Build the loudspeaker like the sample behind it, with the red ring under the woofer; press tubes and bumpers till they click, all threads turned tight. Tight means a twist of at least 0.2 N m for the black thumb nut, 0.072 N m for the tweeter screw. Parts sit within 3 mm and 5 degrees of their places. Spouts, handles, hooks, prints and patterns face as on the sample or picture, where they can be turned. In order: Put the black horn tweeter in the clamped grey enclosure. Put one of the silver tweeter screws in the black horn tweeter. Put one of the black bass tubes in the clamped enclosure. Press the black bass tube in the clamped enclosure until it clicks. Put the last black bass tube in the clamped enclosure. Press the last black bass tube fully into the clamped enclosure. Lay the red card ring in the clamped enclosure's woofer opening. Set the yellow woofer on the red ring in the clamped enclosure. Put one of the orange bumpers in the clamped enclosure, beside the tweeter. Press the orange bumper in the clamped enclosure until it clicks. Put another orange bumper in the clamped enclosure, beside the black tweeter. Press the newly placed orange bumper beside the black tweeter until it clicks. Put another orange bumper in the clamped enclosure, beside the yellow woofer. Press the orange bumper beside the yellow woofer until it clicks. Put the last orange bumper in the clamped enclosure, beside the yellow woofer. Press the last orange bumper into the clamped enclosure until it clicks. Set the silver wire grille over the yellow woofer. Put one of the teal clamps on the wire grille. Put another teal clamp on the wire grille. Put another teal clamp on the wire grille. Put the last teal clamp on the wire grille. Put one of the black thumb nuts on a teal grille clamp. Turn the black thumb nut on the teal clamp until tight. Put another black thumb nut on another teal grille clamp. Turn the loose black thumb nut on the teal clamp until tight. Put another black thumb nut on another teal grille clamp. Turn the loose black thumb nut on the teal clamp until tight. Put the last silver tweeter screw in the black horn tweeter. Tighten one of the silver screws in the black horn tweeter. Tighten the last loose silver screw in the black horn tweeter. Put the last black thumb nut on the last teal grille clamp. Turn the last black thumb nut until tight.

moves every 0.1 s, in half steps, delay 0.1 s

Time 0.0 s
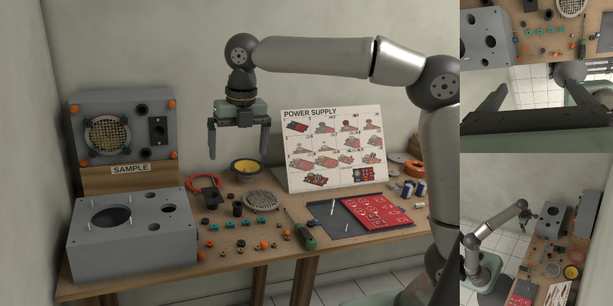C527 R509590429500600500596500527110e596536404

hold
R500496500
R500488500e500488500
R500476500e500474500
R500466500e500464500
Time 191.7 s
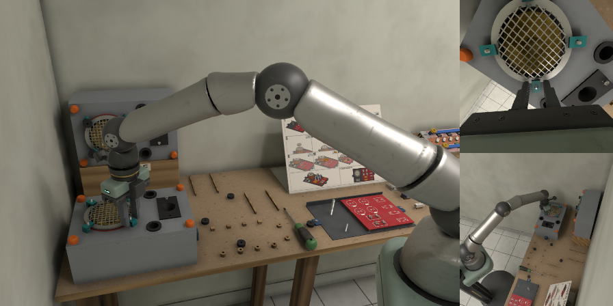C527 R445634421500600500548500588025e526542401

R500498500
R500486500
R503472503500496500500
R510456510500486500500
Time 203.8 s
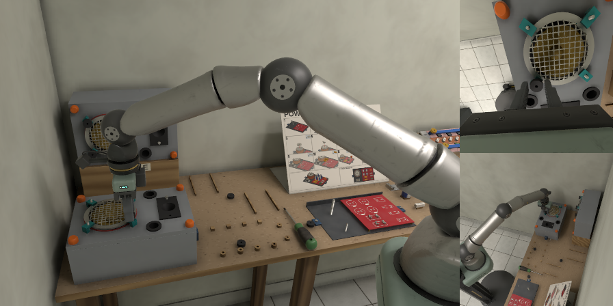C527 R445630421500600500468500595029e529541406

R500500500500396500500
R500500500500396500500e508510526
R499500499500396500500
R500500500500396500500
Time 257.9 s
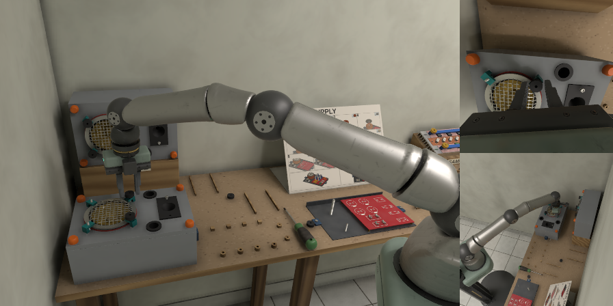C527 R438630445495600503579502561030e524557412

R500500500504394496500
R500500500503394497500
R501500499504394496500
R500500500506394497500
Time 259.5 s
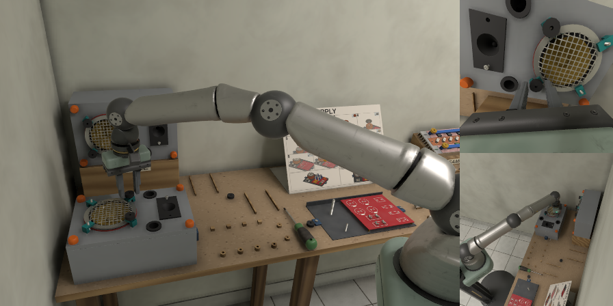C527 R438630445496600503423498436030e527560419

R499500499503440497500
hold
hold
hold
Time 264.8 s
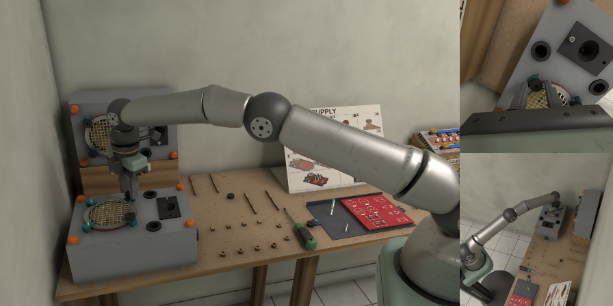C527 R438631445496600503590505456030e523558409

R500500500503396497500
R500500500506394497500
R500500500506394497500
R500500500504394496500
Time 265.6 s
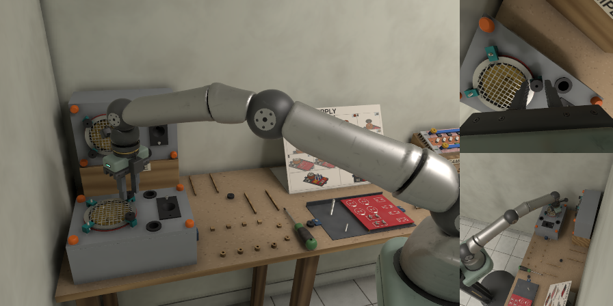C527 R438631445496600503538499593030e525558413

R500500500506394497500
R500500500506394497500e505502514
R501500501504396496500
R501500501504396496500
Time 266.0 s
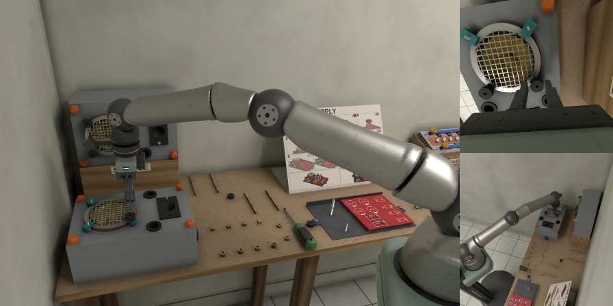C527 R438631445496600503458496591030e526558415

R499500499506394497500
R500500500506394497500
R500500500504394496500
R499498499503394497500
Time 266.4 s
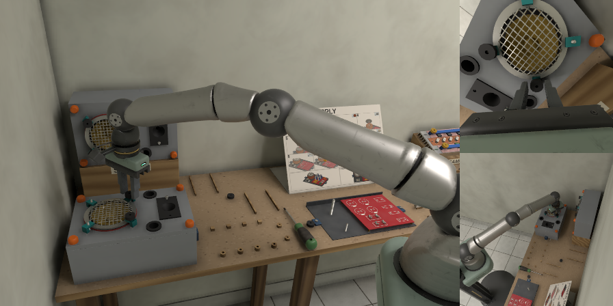C527 R438631445496600503405495531030e526559417

R500500500503394497500
R501500501506394497500
R500502500506394497500
R499500499504394496500
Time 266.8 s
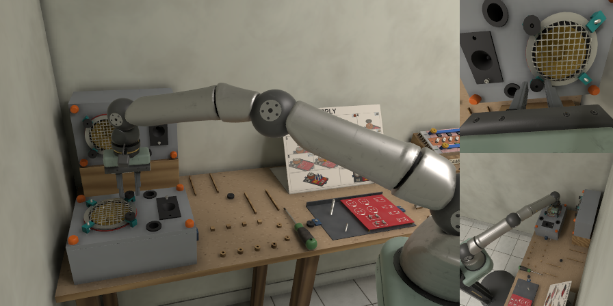C527 R438631445496600503413498451030e527559419

R500500500504396496500
R500500500503402497500
R501500501501440499500
R499500501500480500500
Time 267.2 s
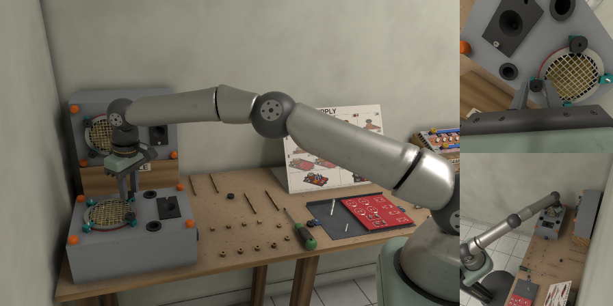C527 R438631445496600503461501408030e527560420

R499500499
hold
hold
R500500500501500501470
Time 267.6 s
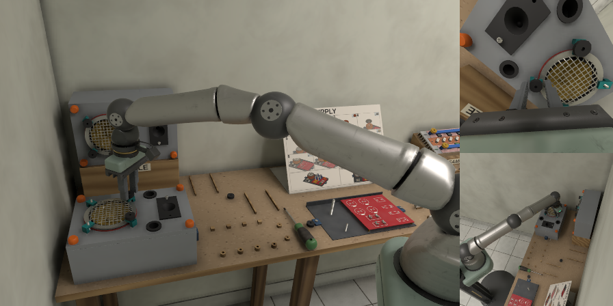C527 R438631445496600502462501407030e527561420

R500500500
R500498500500500500500
hold
R500498500500508500500
R500498500499546501500
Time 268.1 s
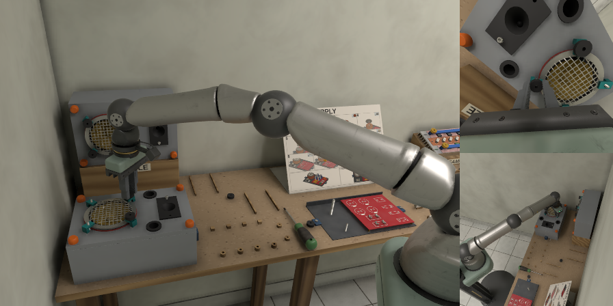C527 R438631445495600503462501408022e527560420

R500498500496586501500
R500498500494604503500
R500498500494606505500
R500498500494606505500
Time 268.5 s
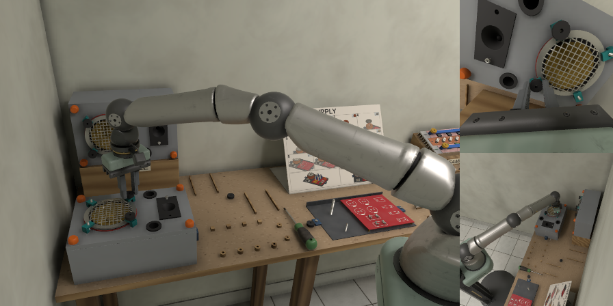C527 R438631445497600503414499450022e526560418

R500500500494608505500e501496501
R500500500496608504500
R500500500494606505500
R500500500494606505500
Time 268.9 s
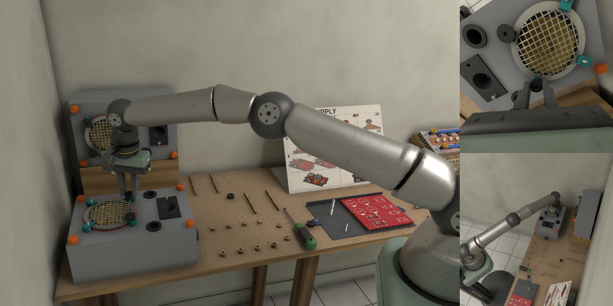C527 R438631445497600503405496530022e526559417

R500500500496606504500
R500498500496606504500
R500498500496606504500
R500498500496606504500
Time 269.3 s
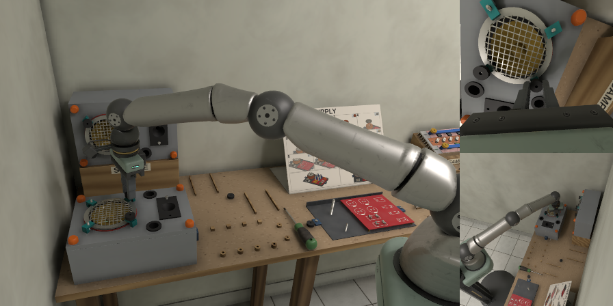C527 R438631445496600503457496590022e525558415

R500498500496608504500
R501498499496608504500
R501498499494606503500
R501498499493606504500
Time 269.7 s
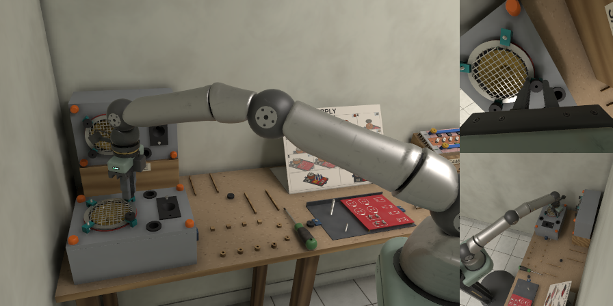C527 R438631445496600504538498593022e524558412

R501498499493606504500
R501498499493606504500
R501500499494606505500
R501500499494608505500
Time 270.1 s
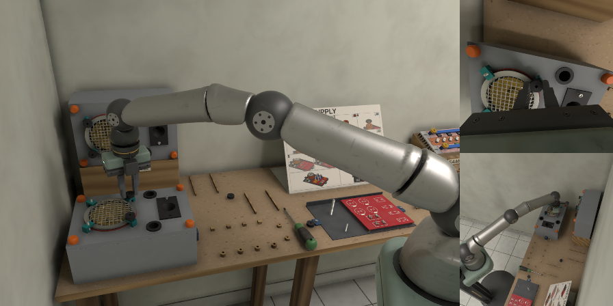C527 R438631445496600503589502545022e524558411

R501498499494608505500
R500498500494608505500
R500498500494608505500
R500498500496610504500
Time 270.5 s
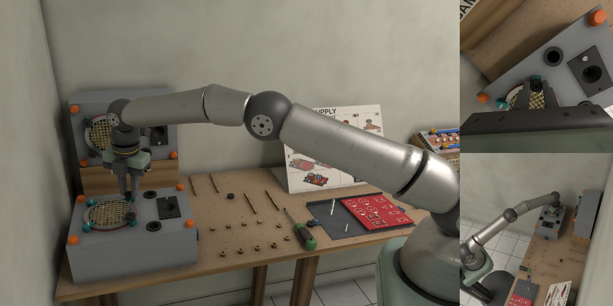C527 R438631445496600503590505456022e523557408

R500498500496604504500
R500498500497564503500
R500500500499524501500
hold
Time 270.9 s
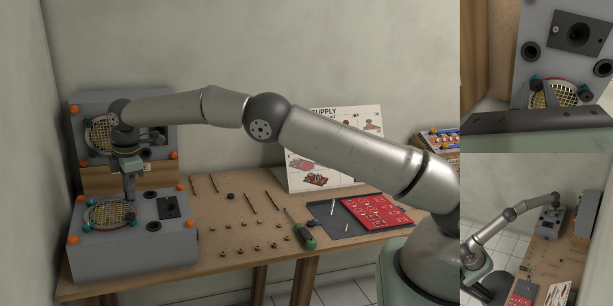C527 R438631445496600503552505415024e522558407

hold
R500500500500504500510
R500500500500502500508
R500498500
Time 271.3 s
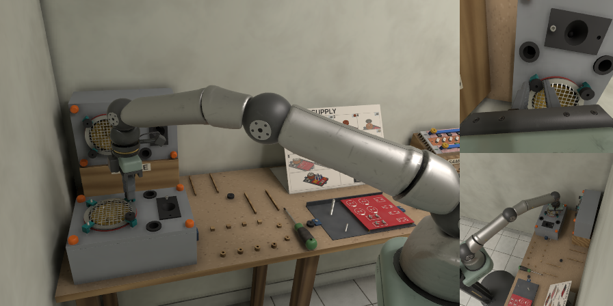C527 R438631445496600503550505414033e522558407

R503488500
R504478502500496500500
R511474509503484500500e512470508
R519474518504474499500
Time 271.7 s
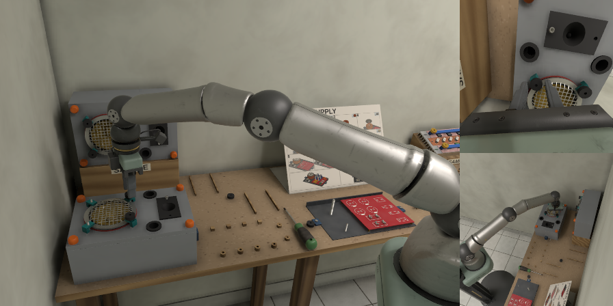C527 R439627445496600503553505415031e524554408

R534476525504470499500
R545482534504466499500
R558486544504464499500
R565494552504466496500
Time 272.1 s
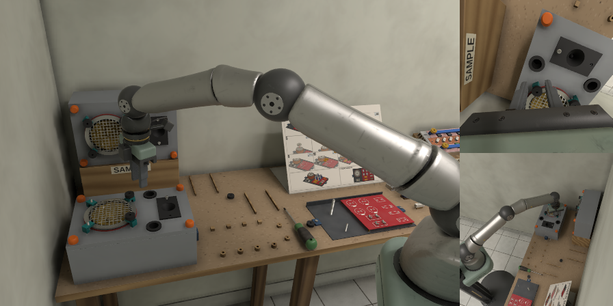C527 R447623452495600506572507431031e530541410

R572500556504466496500
R577508559506466497500
R580512562504468499500
R579516561503468497500
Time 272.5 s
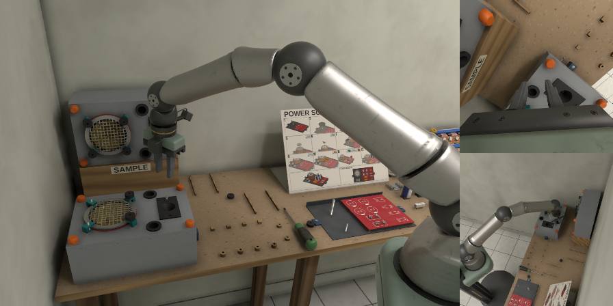C527 R464624465495600508588508453031e539531416

R579522561504470496500
R577528559504470496500
R576532558504470496500
R574538559504470496500
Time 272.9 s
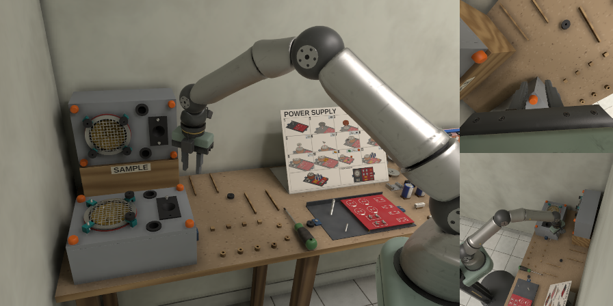C527 R479628476495599510596507473031e546528422

R572542556504468496500
R569548553504466496500
R563556548504466496500
R558560544504466496500e527524546
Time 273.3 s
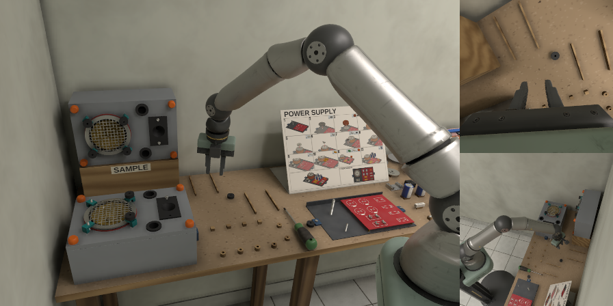C527 R497639490496599513600504501031e554530433

R544562536504468496500e521528543
R533562527504472496500
R521556516503480497500
R514548509501490499500
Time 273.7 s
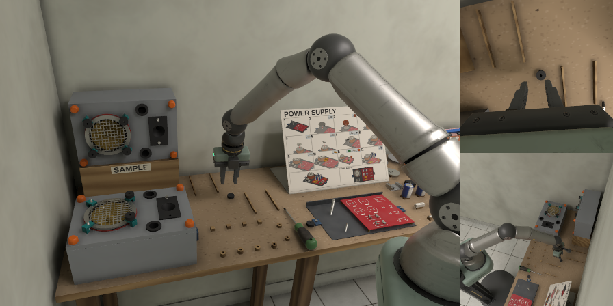C527 R507653497496599514597501524031e557536441

R506536503501496499500
R501522501
R500510500
hold
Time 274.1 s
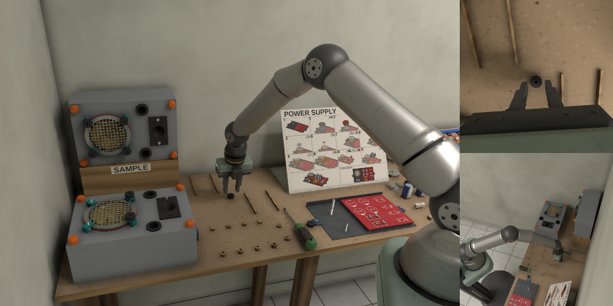C527 R508660498496599515596500527031e556540442

hold
R499512501
R499522501
R497522500
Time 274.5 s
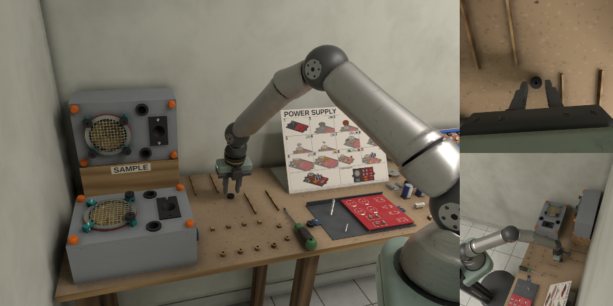C527 R508662498496599515596500527031e555542443

R499516499
R500510500
hold
hold
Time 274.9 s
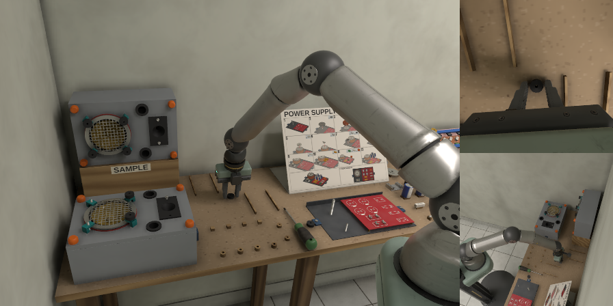C527 R507665498496599515596500527031e555543443

R500500500500498500468
hold
hold
hold
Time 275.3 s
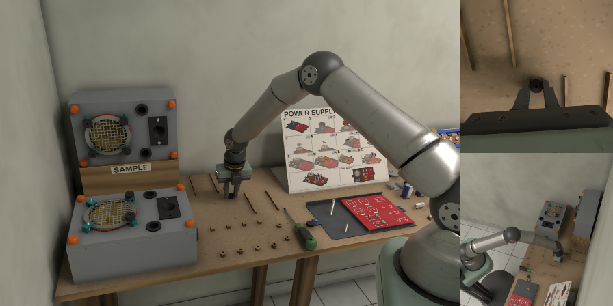C527 R507665498496599515596500528023e555543443

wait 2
R499486499
R497468497
R490442490500490500500
R482422481499478499500
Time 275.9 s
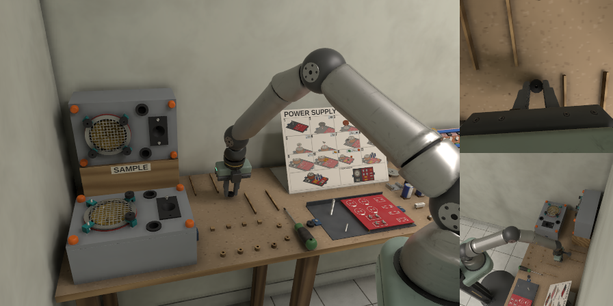C527 R507662498496599515596500528023e555541443

R470414471497470497500
R456420459497468497500
R447428449499468499500
R440436441497470500500
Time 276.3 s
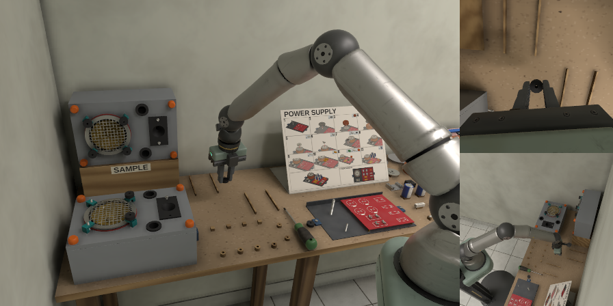C527 R499642490494599513587499550023e558528436

R437444438497472500500
R434450435499472499500
R432454432499474499500e484492477
R430460431499474499500
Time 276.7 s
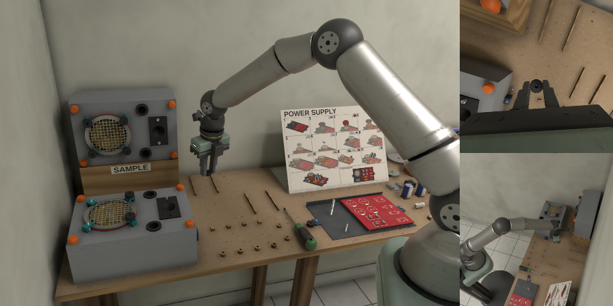C527 R484629476492599510573499568023e555525429

R430464434499474501500
R426468429499476501500
R427472431500476500500
R428476428500474500500
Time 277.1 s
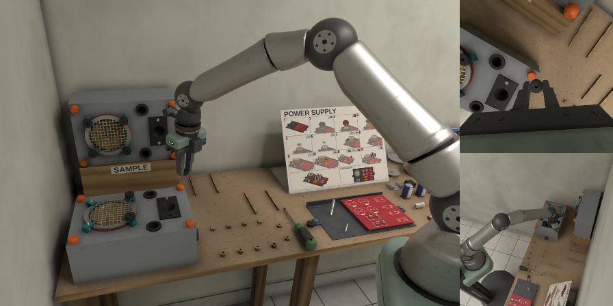C527 R468621461490599507559500581023e549526424

R428480428499476501500
R425482428499476501500
R425488428501474501500
R426490427501472501500
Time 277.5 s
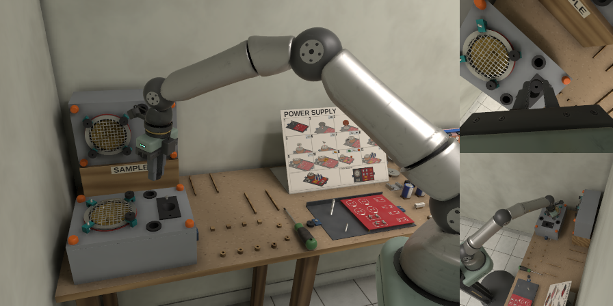C527 R452617444489599505542501591023e540532417

R425494425500472503500
R423502427500470503500
R426510429500466503500
R432516432500466503500
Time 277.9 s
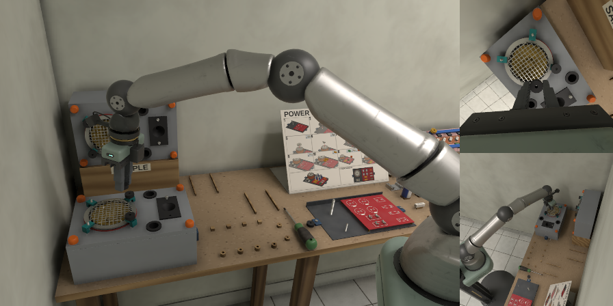C527 R435616428487599502520501598023e529544410

R441524443500466503500
R455530455501468504500
R470536471501476504500
R481534482501484501500
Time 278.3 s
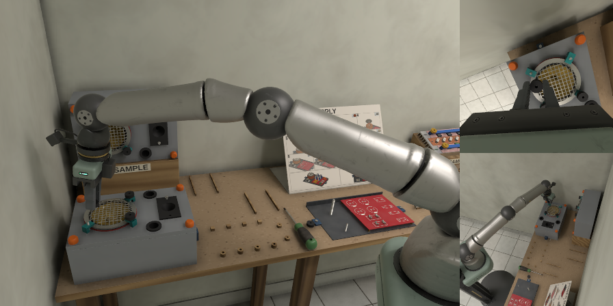C527 R424621417485599499497501600023e522555404

R490530493
R497522497
hold
hold
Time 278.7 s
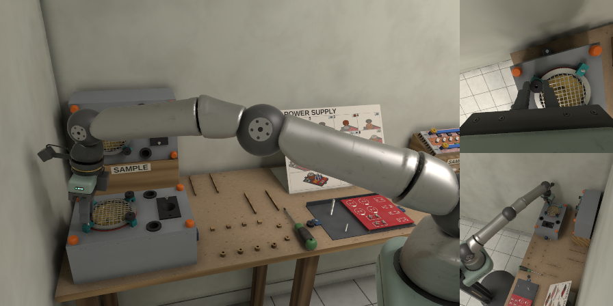C527 R421628415485599499490500599023e519562402

R500500500
hold
R500502500
R500506500
R501510501
R501510501
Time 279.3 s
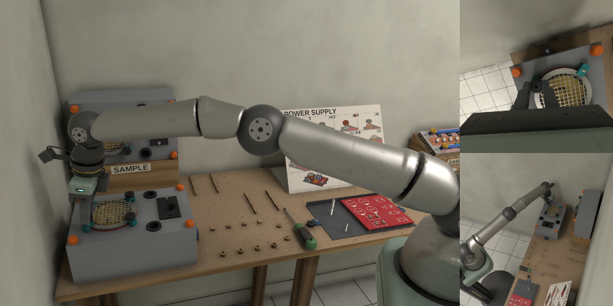C527 R421628415485599499490500599023e519562402

R500508500
R500508500
hold
hold
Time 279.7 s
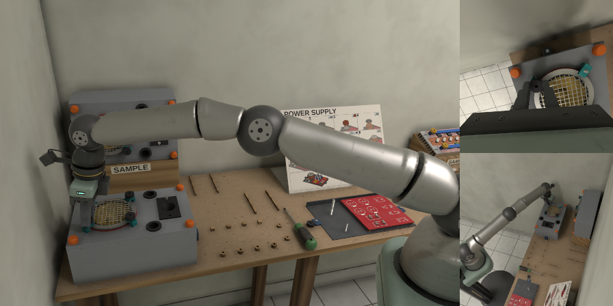C527 R421630415485599498490500599022e519562402

R500502500492544500500
R500502500486590500500
R500500500483604499500
R500500500480604499500
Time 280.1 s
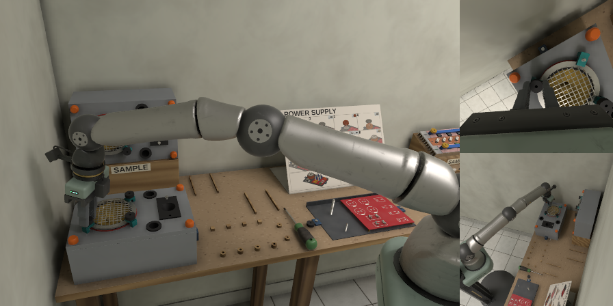C527 R421630415484599500524504597022e519562401

R500500500480604499500
R500500500480604499500e503504503
R500500500480606502500
R500500500480606502500
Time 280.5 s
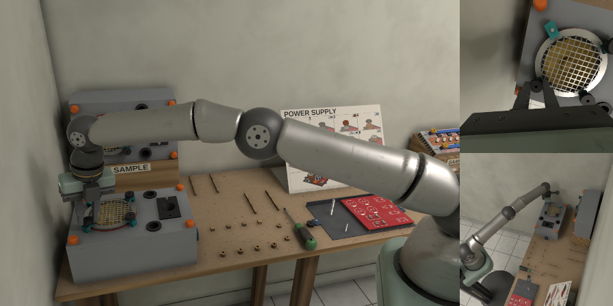C527 R421630415485599500591513540023e519562400

R500502500482606501500
R500502500482606501500
R500502500482606501500
R500502500483604499500
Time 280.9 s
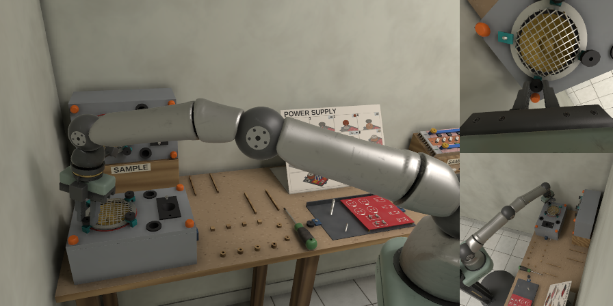C527 R421630415485599499594514469023e519562399

R500502500483604499500
R500502500483604499500
R500502500483604497500
R500502500483598497510
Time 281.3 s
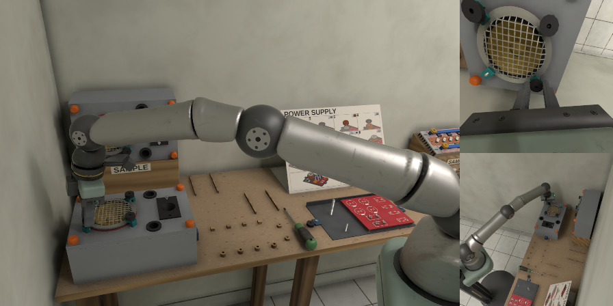C527 R421630415484599499542506409022e519560397

R500502500490560498508
R500500500497520500500
hold
R500498500500492500500
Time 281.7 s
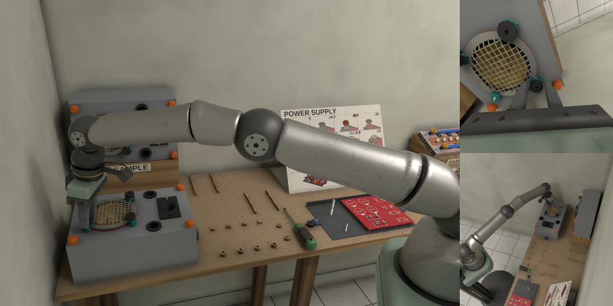C527 R421631415485599499496498400030e518561396

R500500500506456500500
R500500500513416502500
R500498500515398502500
R500498500515396502500
